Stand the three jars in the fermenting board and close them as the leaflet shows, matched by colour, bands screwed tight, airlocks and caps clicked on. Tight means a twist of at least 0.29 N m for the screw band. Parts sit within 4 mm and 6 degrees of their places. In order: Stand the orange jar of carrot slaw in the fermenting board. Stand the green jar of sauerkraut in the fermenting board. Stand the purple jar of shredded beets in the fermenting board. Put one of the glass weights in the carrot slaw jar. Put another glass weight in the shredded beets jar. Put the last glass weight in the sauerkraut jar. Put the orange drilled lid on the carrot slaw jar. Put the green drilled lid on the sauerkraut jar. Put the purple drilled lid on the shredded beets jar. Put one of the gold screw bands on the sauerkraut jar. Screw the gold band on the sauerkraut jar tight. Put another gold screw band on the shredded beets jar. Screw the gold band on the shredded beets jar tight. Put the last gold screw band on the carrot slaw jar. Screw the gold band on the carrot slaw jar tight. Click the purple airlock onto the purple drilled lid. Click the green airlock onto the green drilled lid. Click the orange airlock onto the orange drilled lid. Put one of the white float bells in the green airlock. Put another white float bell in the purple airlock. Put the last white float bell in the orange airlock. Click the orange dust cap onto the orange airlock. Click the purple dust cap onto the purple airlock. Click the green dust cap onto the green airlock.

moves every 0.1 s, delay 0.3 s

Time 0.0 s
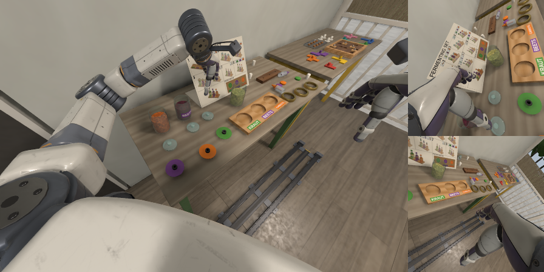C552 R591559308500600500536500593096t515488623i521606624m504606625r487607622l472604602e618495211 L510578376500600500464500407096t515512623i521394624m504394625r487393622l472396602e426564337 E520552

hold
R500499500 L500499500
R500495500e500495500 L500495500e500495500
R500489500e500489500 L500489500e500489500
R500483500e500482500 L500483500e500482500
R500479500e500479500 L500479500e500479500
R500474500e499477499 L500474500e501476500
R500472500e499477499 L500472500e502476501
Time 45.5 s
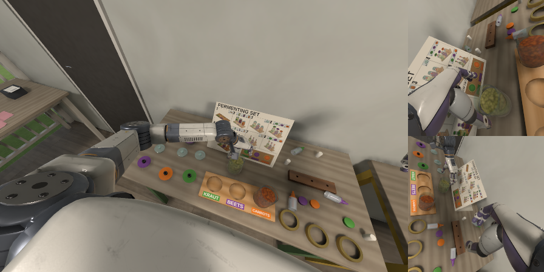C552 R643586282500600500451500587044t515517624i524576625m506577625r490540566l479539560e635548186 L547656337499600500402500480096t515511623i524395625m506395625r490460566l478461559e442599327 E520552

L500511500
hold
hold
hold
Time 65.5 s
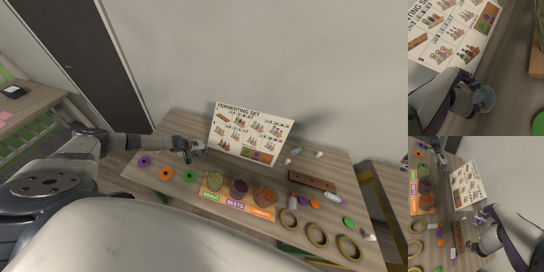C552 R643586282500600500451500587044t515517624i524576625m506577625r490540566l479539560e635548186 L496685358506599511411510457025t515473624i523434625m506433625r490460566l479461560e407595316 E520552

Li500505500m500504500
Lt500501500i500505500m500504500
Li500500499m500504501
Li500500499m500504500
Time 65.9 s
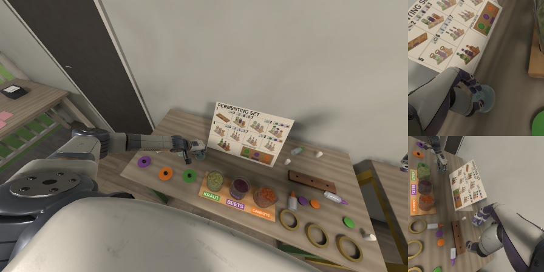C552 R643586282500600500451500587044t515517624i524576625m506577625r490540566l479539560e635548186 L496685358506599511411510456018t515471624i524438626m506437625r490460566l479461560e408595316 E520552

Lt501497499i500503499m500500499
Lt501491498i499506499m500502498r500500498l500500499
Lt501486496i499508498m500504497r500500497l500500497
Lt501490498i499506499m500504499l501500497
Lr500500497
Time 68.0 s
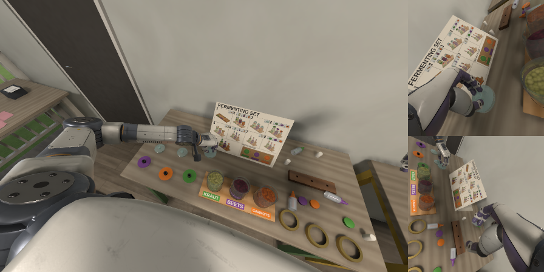C552 R643586282500600500451500587044t515517624i524576625m506577625r490540566l479539560e635548186 L515654342508599510406510468014t514469624i524441626m506440625r490458556l478458551e411589322 E520552

L546490463500508500500
L546490461500508500500e545511509
L545489462500509500500
L546489463500509500500
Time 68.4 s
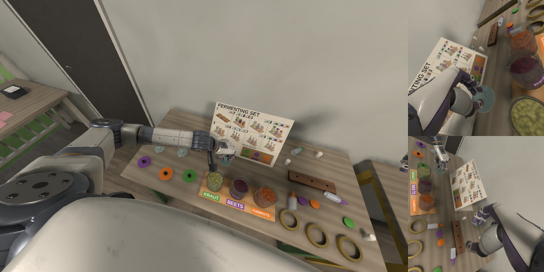C552 R643586282500600500451500587044t515517624i524576625m506577625r490540566l479539560e635548186 L536649325509599509402510481014t514469624i524441626m506440625r490458556l478458551e426595326 E520552

L546490463500509499500
L546492462500509499500
L545494462500509500500e552504497
L545498463500508500500e553503494
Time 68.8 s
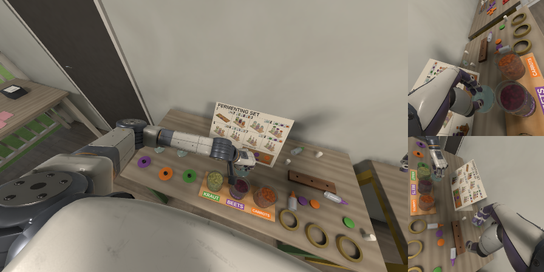C552 R643586282500600500451500587044t515517624i524576625m506577625r490540566l479539560e635548186 L554645310510599508401510492014t514469624i524441626m506440625r490458556l478458551e445598328 E520552

L542504466500507500500e548504490
L530514475500505500500
L517520486500503499500i498510496r500499500
L505516495500502499500
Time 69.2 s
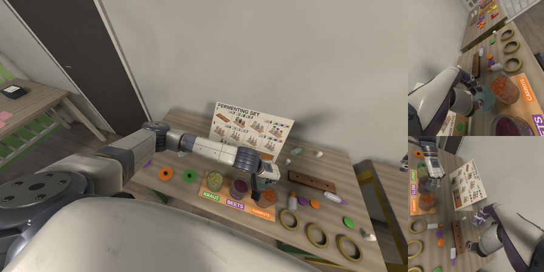C552 R643586282500600500451500587044t515517624i524576625m506577625r490540566l479539560e635548186 L569644297510599507401510503014t514469624i524441626m506440625r490458556l478458551e465600325 E520552

hold
hold
hold
hold
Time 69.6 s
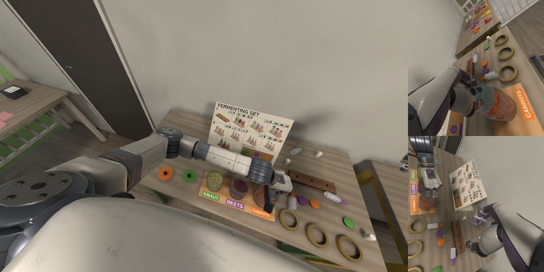C552 R643586282500600500451500587044t515517624i524576625m506577625r490540566l479539560e635548186 L576650292511599507401510507014t514469624i524442625m506440625r490457556l478458551e470603322 E520552

hold
hold
L500499500
hold
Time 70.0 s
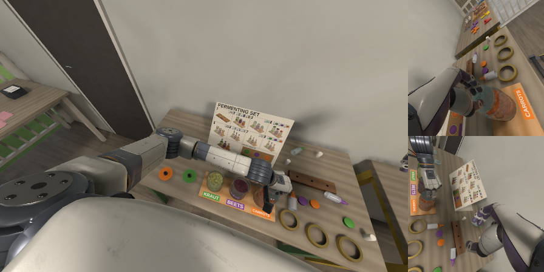C552 R643586282500600500451500587044t515517624i524576625m506577625r490540566l479539560e634548186 L576650292511599506401511507014t514470624i524442625m506440625r490457556l478458551e469603322 E520552

Lt503487497m500504499
hold
hold
hold
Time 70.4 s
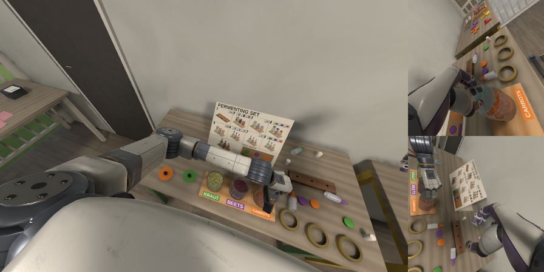C552 R643586282500600500451500587044t515517624i524576625m506577625r490540566l479539560e635548185 L576650292511599506401511507014t514470624i524442625m506440625r490457556l478458551e470603322 E520552

L500507500500500501500
L499515500499500501500
L499522500
L499523500
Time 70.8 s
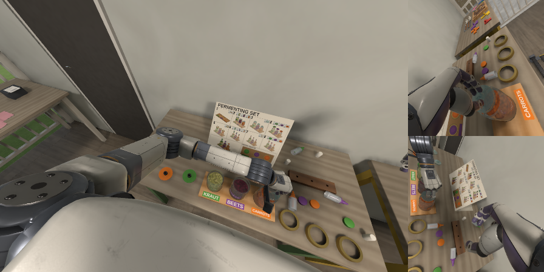C552 R643586282500600500451500587044t515517624i524576625m506577625r490540566l479539560e635548186 L576651292511599506401510507014t514470624i524442625m506441625r490457556l478458551e470603322 E520552

L500522500
L500518500
L500511500
hold
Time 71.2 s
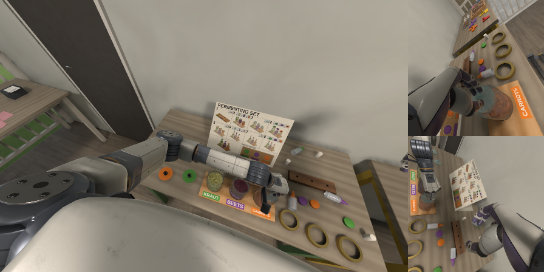C552 R643586282500600500451500587044t515517624i524576625m506577625r490540566l479539560e635548186 L576658292510599505401510507014t514470624i524442625m506441625r490457556l478458551e469606319 E520552

hold
Lt502490497i498507497m500502499
Lt501497499i499503499m500501499
Lt500501500i500499500m500499500
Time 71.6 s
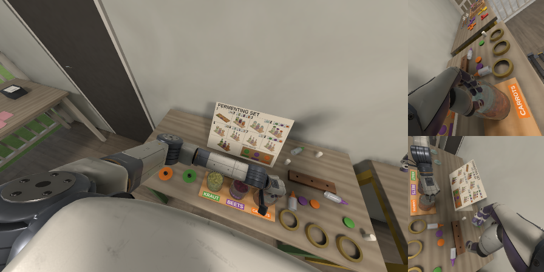C552 R643586282500600500451500587044t515517624i524576625m506577625r490540566l479539560e635548186 L576662292510599506401510507014t514470624i524442625m506441625r490457556l478458551e469607318 E520552

Lt500503500i500497500m500497500
Lt500504500i500495500m500495500
hold
Lt500501500i500498500m500495501
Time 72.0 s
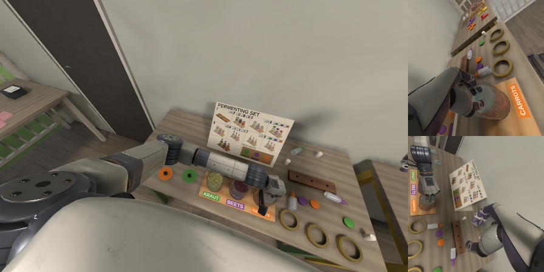C552 R643586282500600500451500587044t515517624i524576625m506577625r490540566l479539560e635548186 L576662292510599506401510507017t514472624i524440625m506440625r490457556l478458551e469607318 E520552

hold
Lm500494502
Lm500494502
Lm500493502
Lm500493502
Lt501501500m500493502
Lm500493502
L500495500t501506500i500494500m500487501r500501504l500501503
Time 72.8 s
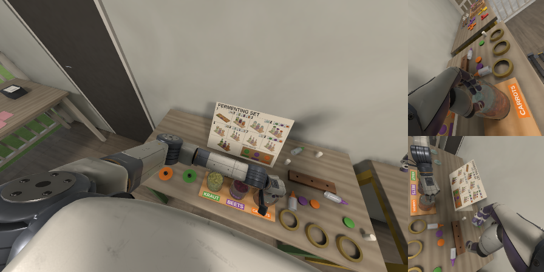C552 R643586282500600500451500587044t515517624i524576625m506577625r490540566l479539560e635548186 L576662292510599506401510507021t514473624i524437625m506437625r490457556l478458551e469607318 E520552

L500484501m501486501
L494473505500499500500t501506500m501486501r500503504l501502506e495488512
L483467512500497500500t501500500m501500500r500501505e484484517
L469471520500495500500t500498500m500506500r500501505l500500503
L458479527500494500500r500500504l500500502
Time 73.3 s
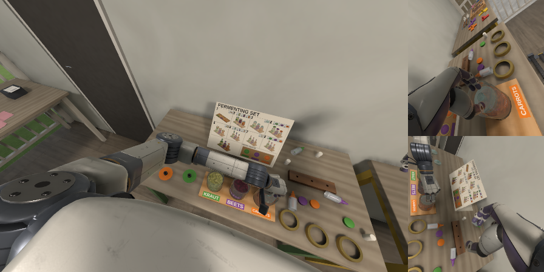C552 R643586282500600500451500587044t515517624i524576625m506577625r490540566l479539560e635548186 L575656292510599506401510507036t515478624i524431625m506424626r490459560l478460555e468605321 E520552

L452491530500494501500l500500502
L452499531500494501500
L453504531500493500500r500500501
L453506531500493500500e447489500
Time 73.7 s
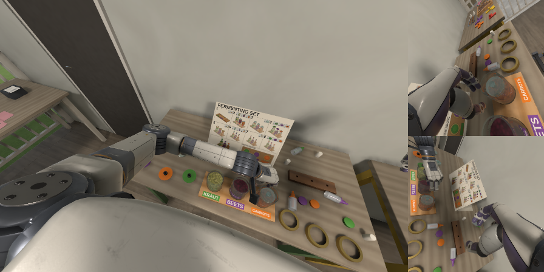C552 R643586282500600500451500587044t515517624i524576625m506577625r490540566l479539560e635548186 L558647304510599507401510498032t515477624i524431625m506430626r490460565l478461559e453600326 E520552

L452507531500493500500
L452508532500494500500
L451509531500494500500
L452508532500493500500
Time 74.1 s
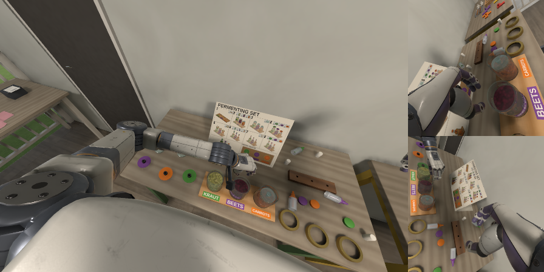C552 R643586282500600500451500587044t515517624i524576625m506577625r490540566l479539560e634548186 L539650316509599508401510489032t515477624i524431625m506430626r490460566l478461559e432597327 E520552

L452507531500493501500
L452507531500493501500
L452508531500494500500e463477489
L452508532500493500500
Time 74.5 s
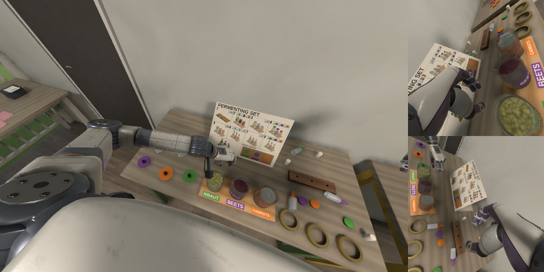C552 R643586282500600500451500587044t515517624i524576625m506577625r490540566l479539560e635548186 L520653329508599509403510480032t515477624i524431625m506430626r490460566l478461559e414591323 E520552

L452508532500493500500
L453507531500493500500
L452509531500494500500
L453509531500494500500
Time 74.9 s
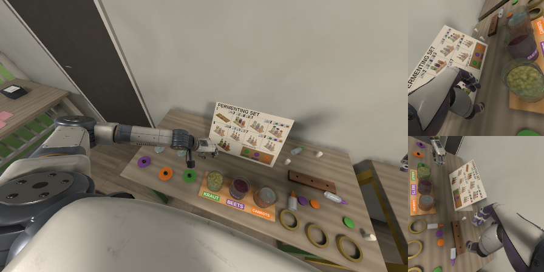C552 R643586282500600500451500587044t515517624i524576625m506577625r490540566l479539560e635548186 L501656341508599509405510471032t515477624i524431625m506430626r490460566l478461559e400582318 E520552

L453511531500493500500
L453514531500493500500
L456520528500494500500
L460527526500495500500e502492505
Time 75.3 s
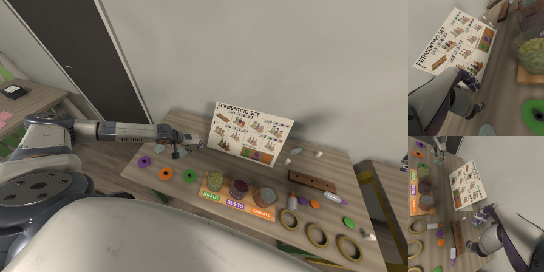C552 R643586282500600500451500587044t515517624i524576625m506577625r490540566l479539560e635548186 L483660354507599510408511463032t515477624i524431625m506430626r490460566l478461559e391575313 E520552

L470531519500496501500e508496510
L483530512
L494524505
hold
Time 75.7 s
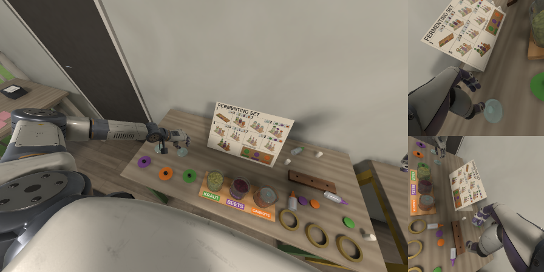C552 R643586282500600500451500587044t515517624i524576625m506577625r490540566l479539560e635548186 L469670363506599511410510457032t515477624i524431625m506430626r490460566l478461559e391571314 E520552

L500503501501500500500
hold
L499501499
hold
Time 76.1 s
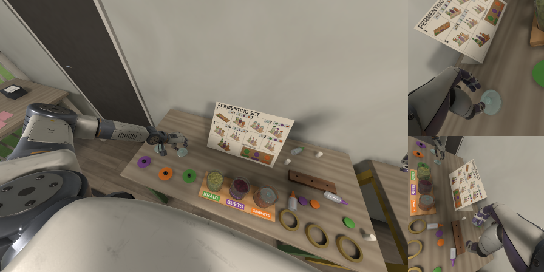C552 R643586282500600500451500587044t515517624i524576625m506577625r490540566l479539560e634548185 L468675364506599511411510457032t515477624i524431625m506430626r490460566l478461559e394572317 E520552

hold
L500511500499499500500e509497511
L499521500e519497519
L499525502e522501518
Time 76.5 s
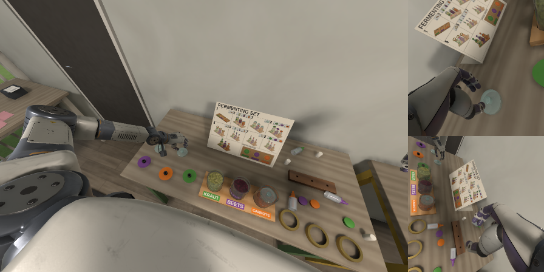C552 R643586282500600500451500587044t515517624i524576625m506577625r490540566l479539560e635548186 L468675364506599511411511457032t515477624i524431625m506430626r490460566l478461559e394573316 E520552

L499522502500500500500e516506511
L500514500e509506505
L499506500
L499501499
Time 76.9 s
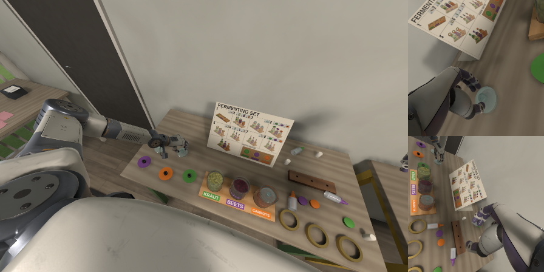C552 R643586282500600500451500587044t515517624i524576625m506577625r490540566l479539560e634548185 L467683364506599510411510456032t515477624i524431625m506430626r490460566l478461559e401573322 E520552

hold
L500501500
Lt501496500i500505500m500506499
hold
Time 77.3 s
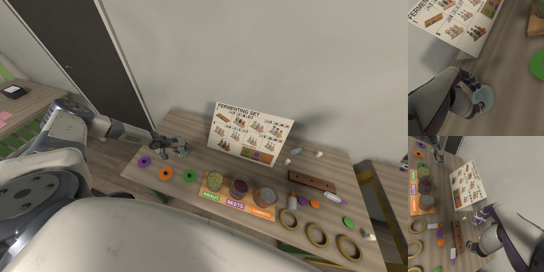C552 R643586282500600500451500587044t515517624i524576625m506577625r490540566l479539560e635548186 L467685364506599510411510456031t515476624i524431625m506430626r490460566l478461559e402574323 E520552

Li500505500m500506500
Lt500497500i500505500m500505500
Lt500497500i500505500m500504500
Li500505500m500505500
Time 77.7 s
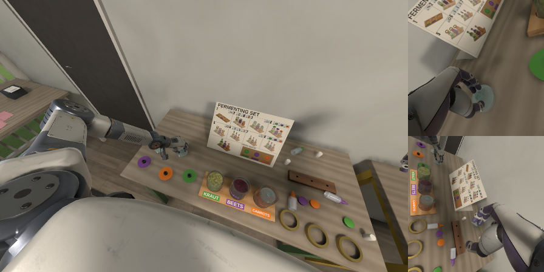C552 R643586282500600500451500587044t515517624i524576625m506577625r490540566l479539560e635548186 L467685364506599510411510456022t515472624i524435625m506435625r490460566l478461559e402574323 E520552

Lt500497500i500505500m500505500
Lt500498499i500502499m500501499
Lt501492498i499503498m500502498r500500498l501500499
Lt501487496i499505497m499504497r500500497l501500497
Lt501487497i499506498m499506498
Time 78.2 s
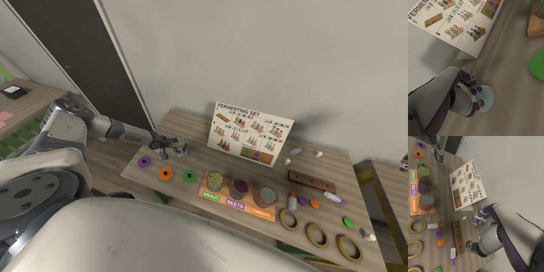C552 R643586282500600500451500587044t515517624i524576625m506577625r490540566l479539560e635548186 L467685364506599510411510456016t515470624i524440625m506439625r490460565l479461559e402574323 E520552

Lt501488497i499507498m500506498r500500497
Lr500500497l501500498
Ll501500498
L500496500r500500497l500500498
L500487500i498507498l500500498
L503478498e482497488
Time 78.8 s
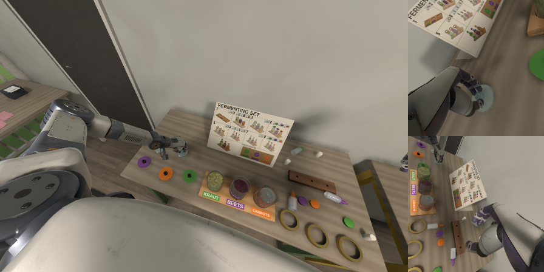C552 R643586282500600500451500587044t515517624i524576625m506577625r490540566l479539560e635548186 L467685364506599510411510456014t515469624i524440625m506440625r490460562l479460556e402574323 E520552

L508473495r500499497l500499498e475505479
L509472492500501500500e476509475
L511471491e481506479
L521468484500502500500r500499499l500499499e486504484
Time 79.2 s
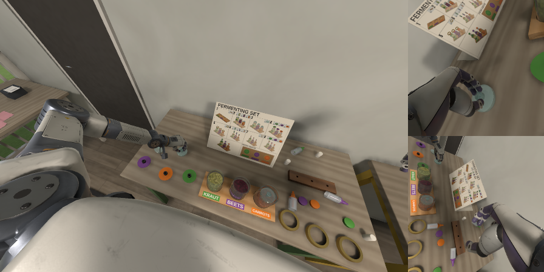C552 R643586282500600500451500587044t515517624i524576625m506577625r490540566l479539560e635548185 L469678363506599510411510456014t515469624i524440625m507440625r490460559l479460553e396574318 E520552

L531466477500503500500
L539468471500504500500
L542471468500504500500r499499499l500499499
L544475467500504499500
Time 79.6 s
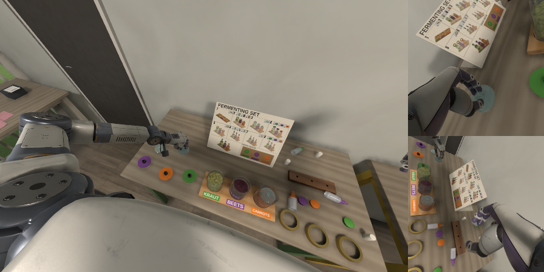C552 R643586282500600500451500587044t515517624i524576625m506577625r490540566l479539560e635548186 L474668358506599510410510458014t515469624i524440625m507440625r490459557l478459552e390576311 E520552

L543478467500504499500
L544480466500504500500
L545480466500505500500
L545480465500505500500
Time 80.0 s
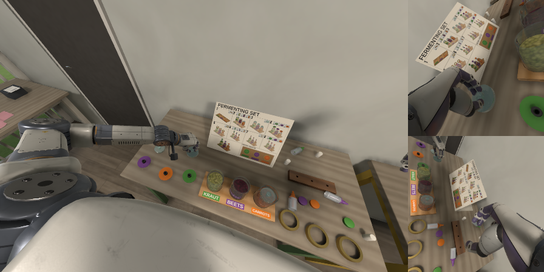C552 R643586282500600500451500587044t515517624i524576625m506577625r490540566l479539560e635548186 L490657346507599510408510463014t515469624i524440625m507440625r490458556l478458551e392581312 E520552

L544480466500505500500
L545480465500504500500e534519516
L544480466500504500500
L544481465500504500500
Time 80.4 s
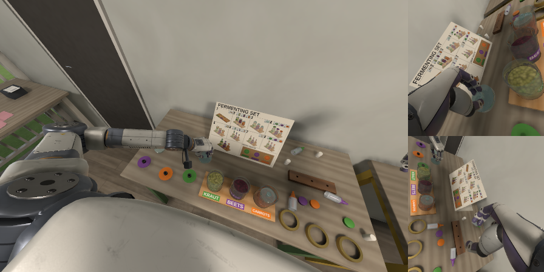C552 R643586282500600500451500587044t515517624i524576625m506577625r490540566l479539560e635548186 L508649332508599510406510468014t515469624i524440625m507440625r490458556l478458551e402589316 E520552

L545482465500505500500
L545486465500505500500
L546492464500505500500
L542506468500504500500e549520501
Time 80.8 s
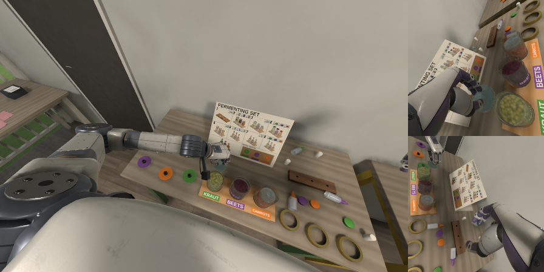C552 R643586282500600500451500587044t515517624i524576625m506577625r490540566l479539560e635548186 L525641318508599510404510474014t515469624i524440625m507440625r490458556l478458551e418596322 E520552

L535519473500503500500e539520495
L521528483e521517491
L509528492500501499500
L501519499
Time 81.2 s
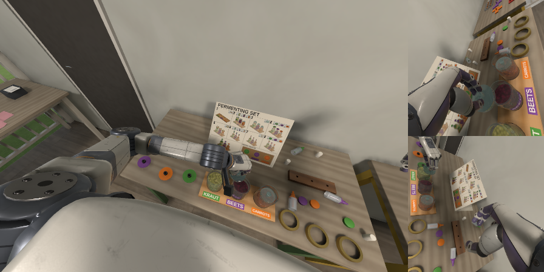C552 R643586282500600500451500587044t515517624i524576625m506577625r490540566l479539560e634548186 L544642304508599509402510480014t515469624i524440625m507440625r490458556l478458551e437604322 E520552

hold
hold
hold
hold
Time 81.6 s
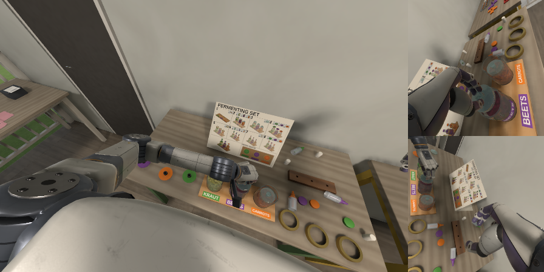C552 R643586282500600500451500587044t515517624i524576625m506577625r490540566l479539560e635548186 L546650302509599509402511481014t515469624i524440625m507440625r490458556l478458551e439608319 E520552

L499507501499500501500
L498515502498500502500
L498522501
L499523500
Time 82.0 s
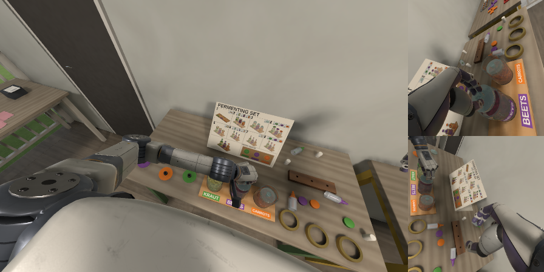C552 R643586282500600500451500587044t515517624i524576625m506577625r490540566l479539560e634548186 L546650302509599509402511481014t515469624i524440625m507440625r490458556l478458551e439608319 E520552

L500523500
L500519500
L500511499
L500504500
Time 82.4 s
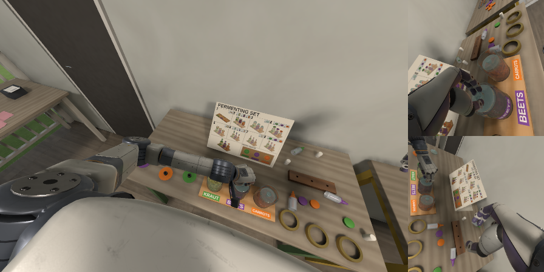C552 R643586282500600500451500587044t515517624i524576625m506577625r490540566l479539560e635548185 L546658302507599507402508481014t515469624i524440625m507440625r490458556l478458551e438611317 E520552

hold
hold
hold
Lt500494498i500503499m500503499
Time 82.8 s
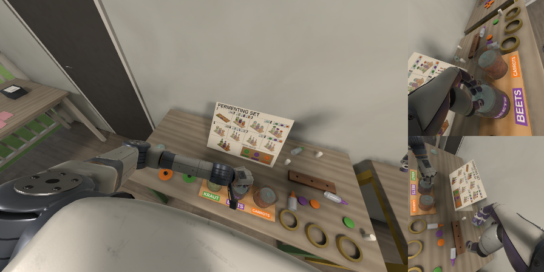C552 R643586282500600500451500587044t515517624i524576625m506577625r490540566l479539560e635548186 L546662302507599507402509481014t515469624i524440625m507440625r490458556l478458551e438612316 E520552

Lt500499500i500500501m500500501
Lt500502500i500498500m500498500
Lt500503500i500496500m500496500
hold
Li500498500
Lt500502500
Lm500496501
Lt500503500m500495501
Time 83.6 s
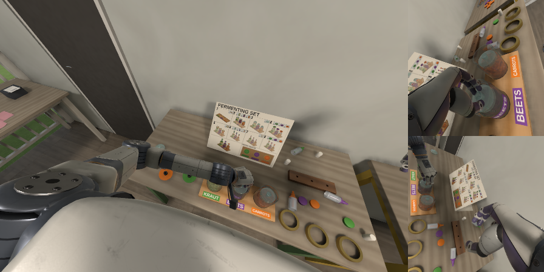C552 R643586282500600500451500587044t515517624i524576625m506577625r490540566l479539560e635548186 L546662302507599507402509481020t515472623i524436625m506439624r490458556l478458551e438612316 E520552

hold
Lm500494501
Lt500503501
Lt500504501m500493502
L501499501t500508501i500495500m501487502r500501502l500501501
L500489501t500509501m500485502r500501504l500501502
L497477503500499500500t501510501i500495500m500484502r501503505l501502505
L484469510500497500500t501506501m500490501r500501506l501501503e485484511
L469468518500494500500t500498500m500503500l501502505e470479511
